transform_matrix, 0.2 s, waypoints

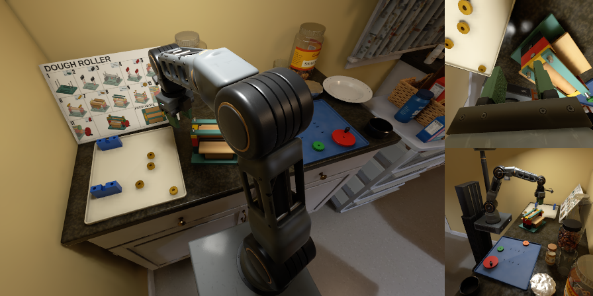R 497 122 178, 0 0 -100, 55 -83 0, 45. Base. Camera 12 142 602, 59 -20 -78, -32 -95 0
matrix: 0.832 0.554 -0.001 0.497 0.554 -0.832 -0.002 0.122 -0.002 0.001 -1.000 0.178; gripper: 0.045
base: 0.000 0.000 0.000

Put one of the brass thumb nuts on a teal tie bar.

matrix: 0.916 0.401 -0.002 0.502 0.401 -0.916 -0.001 0.167 -0.002 0.001 -1.000 0.171
